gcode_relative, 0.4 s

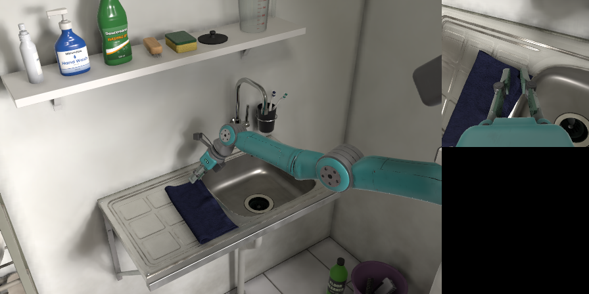R 1194 274 863, 41 43 -80, 41 -88 -26, 19. Camera 87 851 1790, 71 -44 -54, -54 -84 -2

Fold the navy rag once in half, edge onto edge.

G91 G1 X-16.1 Y-2.3 Z28.9
